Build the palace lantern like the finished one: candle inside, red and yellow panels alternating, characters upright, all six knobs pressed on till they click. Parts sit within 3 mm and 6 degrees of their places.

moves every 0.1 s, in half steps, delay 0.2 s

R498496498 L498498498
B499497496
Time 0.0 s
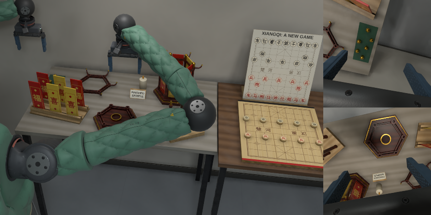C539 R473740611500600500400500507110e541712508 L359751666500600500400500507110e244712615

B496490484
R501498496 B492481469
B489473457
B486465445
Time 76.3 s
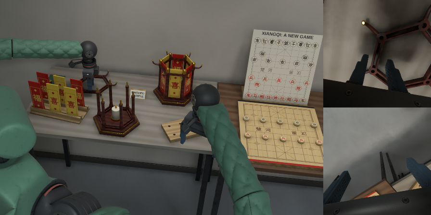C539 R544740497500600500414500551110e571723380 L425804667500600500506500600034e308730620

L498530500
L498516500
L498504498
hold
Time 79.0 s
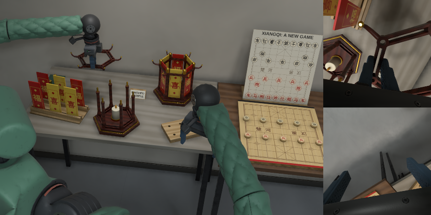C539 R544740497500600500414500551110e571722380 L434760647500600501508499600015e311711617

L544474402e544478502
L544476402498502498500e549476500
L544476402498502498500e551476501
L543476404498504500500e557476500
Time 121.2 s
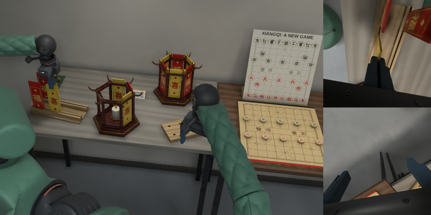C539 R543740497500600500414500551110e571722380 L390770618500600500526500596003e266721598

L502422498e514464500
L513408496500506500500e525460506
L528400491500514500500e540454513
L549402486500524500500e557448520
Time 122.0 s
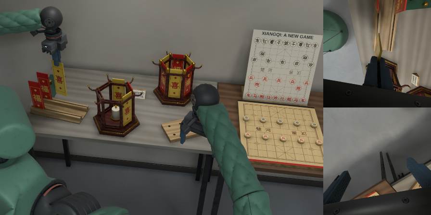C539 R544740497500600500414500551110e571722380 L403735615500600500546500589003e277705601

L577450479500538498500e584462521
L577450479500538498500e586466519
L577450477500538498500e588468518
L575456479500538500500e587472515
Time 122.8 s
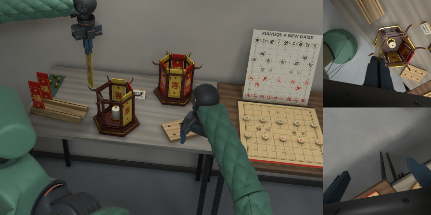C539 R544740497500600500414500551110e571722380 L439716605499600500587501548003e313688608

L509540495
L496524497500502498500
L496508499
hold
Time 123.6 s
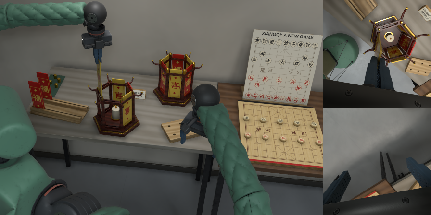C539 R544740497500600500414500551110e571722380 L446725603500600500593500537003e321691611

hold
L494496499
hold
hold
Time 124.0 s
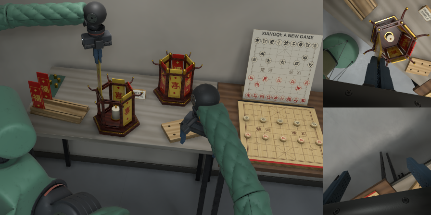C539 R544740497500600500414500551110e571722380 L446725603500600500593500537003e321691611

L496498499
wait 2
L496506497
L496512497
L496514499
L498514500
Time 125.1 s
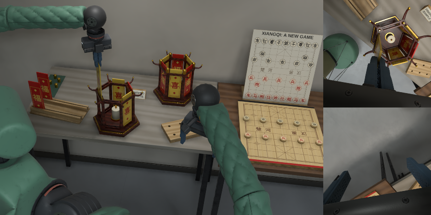C539 R544740497500600500414500551110e571722380 L446729603500600500593500537003e321692612

L496516499
L496540499
L496568499
L498588500e507538517
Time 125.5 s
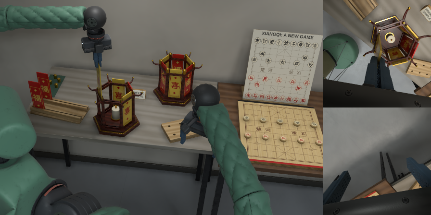C539 R544740497500600500414500551110e571722380 L446731603500600500593500537003e320693612

L498600500e507540517
L498596500e509538516
L496578497
L496556497
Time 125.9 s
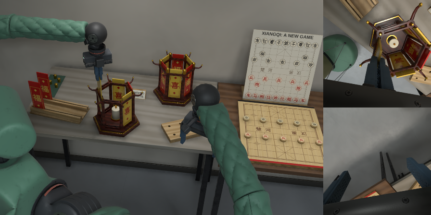C539 R544740497500600500414500551110e571722380 L446749604500600500593500537003e320700615

L496538499
L498528500
L498514500
hold
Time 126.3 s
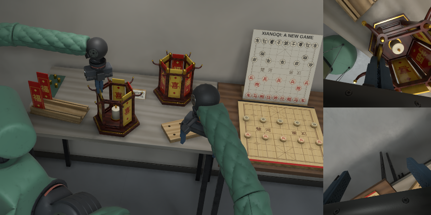C539 R544740497500600500414500551110e571722380 L445764603500600500593500537003e320707617

L496498499
hold
L496498499500500500519
hold
hold
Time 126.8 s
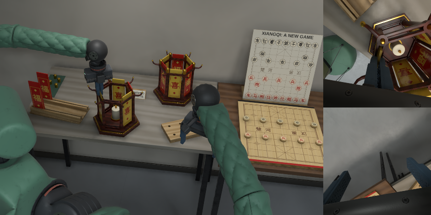C539 R544740497500600500414500551110e571722380 L445766603500600500593500537003e320708618

hold
L498494500
L498476500
L494454501500498500504e505482495
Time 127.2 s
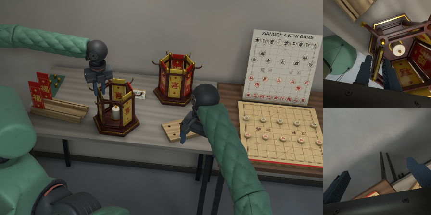C539 R544740497500600500414500551110e571722380 L445766603500600500593500537022e320708618

L469438513500488500500e480478488
L440434528500478500500e450484483
L415454542500470500500e428500481
L404480550500466500500e418514482
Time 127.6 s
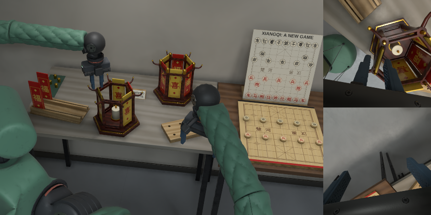C539 R544740497500600500414500551110e571722380 L441756606500600500590500543026e317704616

L402494552500466500500e416522479
L402498552500464500500e419526478
L402500550500464500500e421530476
L402498550500464500500e424526472
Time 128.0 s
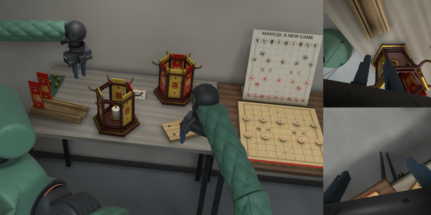C539 R543740497500600500414500551110e571722380 L421752617500600500576500564026e297706611

L400500549500464502500e430526471
L400500549500464502500e434530472
L399500553500464500500e434534470
L402504552502466500500e440534469
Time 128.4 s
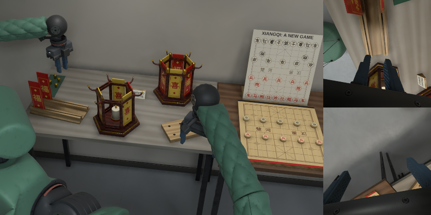C539 R544740497500600500414500551110e571722380 L399752628500600500555500583026e278712604

L407522547502466500500e446536470
L415538542500470500500e455540476
L449542526500482502500e474528487
L480540509e494514499
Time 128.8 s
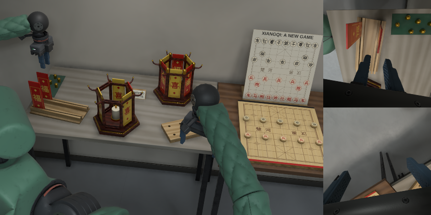C539 R543740497500600500414500551110e571722380 L378756639501600500532500595026e263720596

L498524500
L500508498500500500500
hold
hold
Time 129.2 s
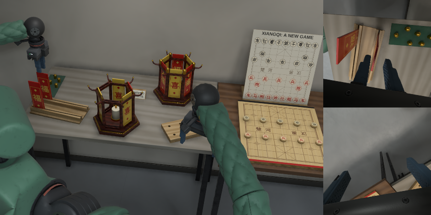C539 R543740497500600500414500551110e571722380 L374763642500600500526500596026e258725593

hold
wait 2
L502498498
hold
hold
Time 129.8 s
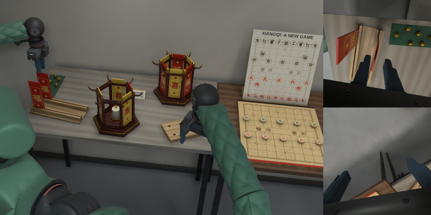C539 R543740497500600500414500551110e571722380 L374763642500600500526500596026e258725593

hold
L501510496
L503522494502498498500
L503528496
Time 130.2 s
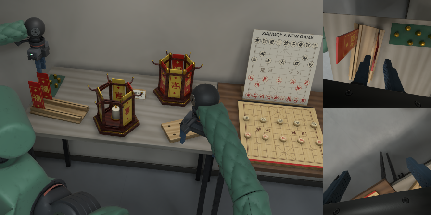C539 R543740497500600500414500551110e571722380 L374764642500600500526500596026e258725593

L500526498500500500500
L500516498
hold
hold
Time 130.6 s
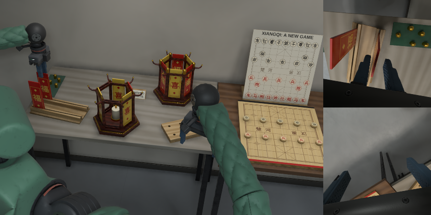C539 R543740497500600500414500551110e571722380 L375770641500600500526500597026e258727594

L498496498500500500474
hold
hold
hold
hold
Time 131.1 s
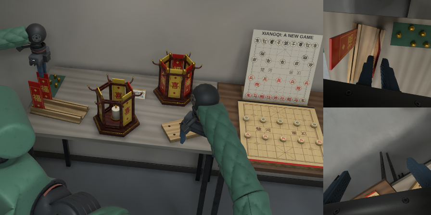C539 R543740497500600500414500551110e571722380 L375770641500600500526500597005e258727594

hold
L498480500
L498460500
L500444498
L500430498e511474504
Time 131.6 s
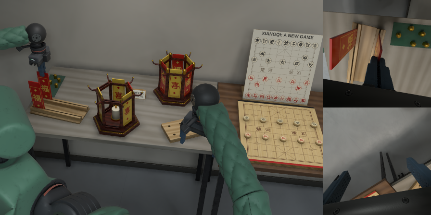C539 R543740497500600500414500551110e571722380 L375769641500600500526500597003e258727594

L498412498e515468505
L501398496e519462505
L512396492e529458511
L525400484e536454514
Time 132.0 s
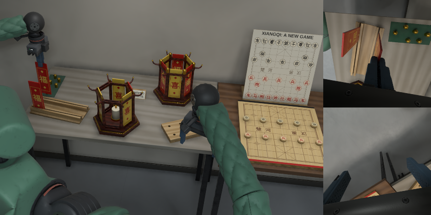C539 R543740497500600500414500551110e571722380 L375754641500600500526500597003e260722594

L546416471500498500500e547452520
L564430460500496500500e557452524
L577448455e565450526
L584464450500498500500e568454526
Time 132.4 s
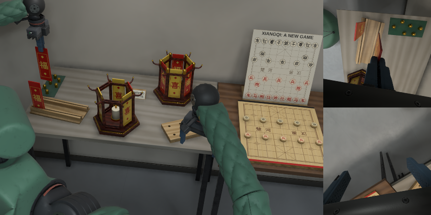C539 R543740497500600500414500551110e571722380 L380733638500600500525500597003e266712596

L589470447500496500500e573454525
L588472448e575454523
L586472448500496498500e574454519
L584472448500496498500e576458517
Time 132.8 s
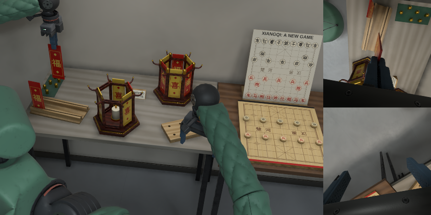C539 R544740497500600500414500551110e571722380 L399725628500600500522500597003e280702601

L584472448500496500500e582458516
L586472450500496500500e587458515
L586474448498496498500e587460511
L584474450498496498500e586462507
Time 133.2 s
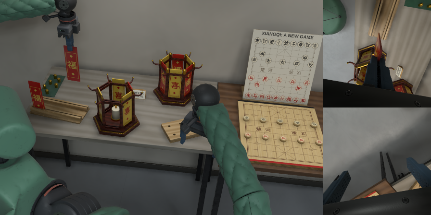C539 R544740497500600500414500551110e571722380 L418719616500600501520500598003e296691604

L582472449e588462505
L582474449500496500500e591464502
L584482450e593468500
L582496451500496498500e589478501
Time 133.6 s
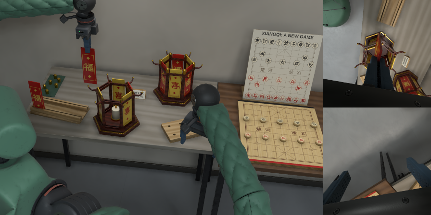C539 R544740497500600500414500551110e571722380 L438713605500600500517500599003e314682605

L566530461e574494507
L546560471e554512514
L523560484500500500500e534520514
L503542494e518520513
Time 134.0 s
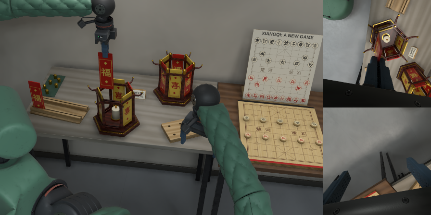C539 R544740497500600500414500551110e571722380 L456714595500600500514500599003e331676604

L496522499e510514510
L496506499
hold
hold
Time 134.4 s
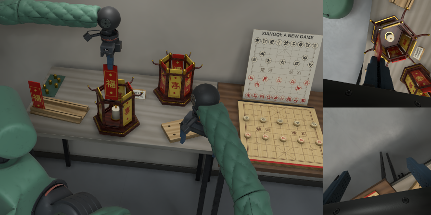C539 R543740497500600500414500551110e571722380 L460725593500600500514500599003e334679606

hold
hold
hold
hold
L494496499
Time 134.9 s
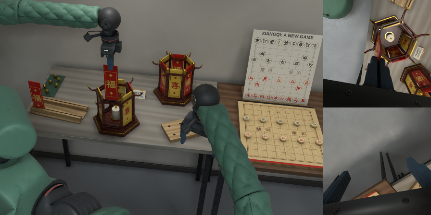C539 R544740497500600500414500551110e571722380 L460725593500600500514500599003e334679606

hold
L494496499
hold
hold
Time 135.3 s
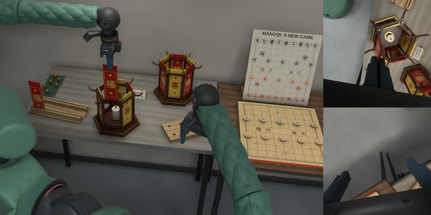C539 R544740497500600500414500551110e571722380 L459725593500600500514500599003e334679606

hold
L498506500
L498514500
L496516499
L496514499
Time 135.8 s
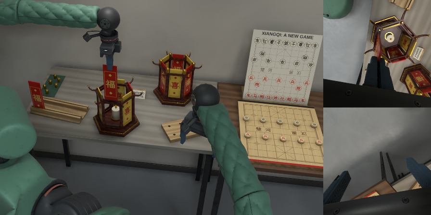C539 R544740497500600500414500551110e571722380 L459726593500600500514500599003e334679607

L496508499
hold
hold
hold
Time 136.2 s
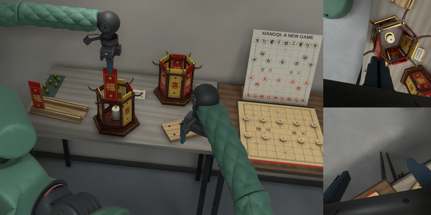C539 R544740497500600500414500551110e571722380 L459729593500600500514500599003e334681608

L498516498
L498540498e508516510
L496566499e507526516
L496586501e510538522
L496600499e512544524
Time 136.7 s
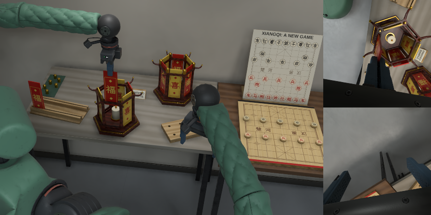C539 R544740497500600500414500551110e571722380 L459734593500600500514500599003e334682608

L498596500e515542521
L498578498e515536519
L496556497e512528514
L496538499e510522512
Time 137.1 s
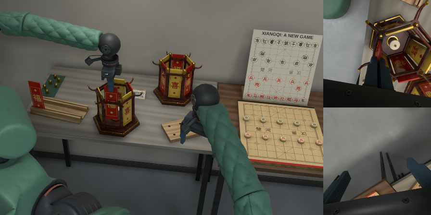C539 R544740497500600500414500551110e571722380 L459755593500600500514500599003e335690612

L498530500e510520510
L496530499e508520510
Le509518508
L493530503
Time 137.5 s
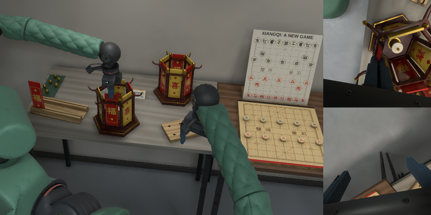C539 R543740496500600500414500551110e571722380 L460762592500600501514499599003e336693614

hold
L491526503
L492514501
L492500501
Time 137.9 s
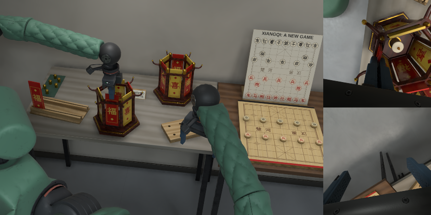C539 R544740497500600500414500551110e571721381 L460762593501600500514499599003e335694614

L492480501
L494458499e505482493
L494442497e508474489
L497442495e508480491
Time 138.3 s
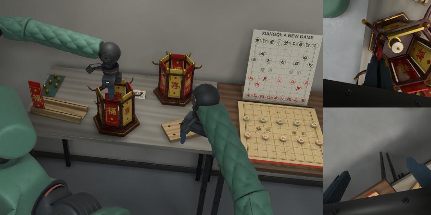C539 R544740497500600500414500551110e571722380 L460761593501600500514500599003e335694614

L498448498e509484494
L498448500e505486495
L498448502e505486495
L496448499e505486493
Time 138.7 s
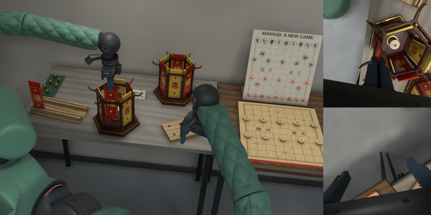C539 R544740496500600500414500551110e571722380 L459749593500600500514500599003e334688611

L496448497e507486493
L498448500e509486494
L498448500e509486494
L496450499e509486494
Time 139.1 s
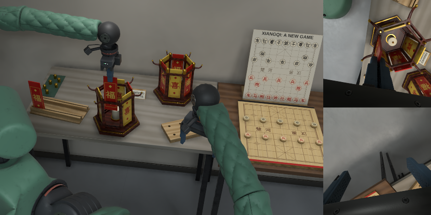C539 R544740497500600500414500551110e571722380 L459738593500600500514500599003e334684609

L496456499e509488494
L496464499e511492496
L498478500e510498500
L498486500e510500502
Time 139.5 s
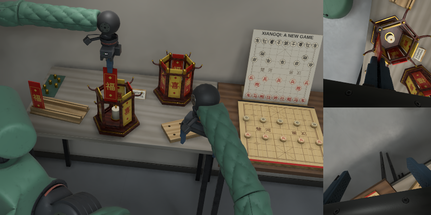C539 R544740497500600500414500551110e571722380 L459728593500600500514500599003e333680607

Le510502502
hold
hold
hold
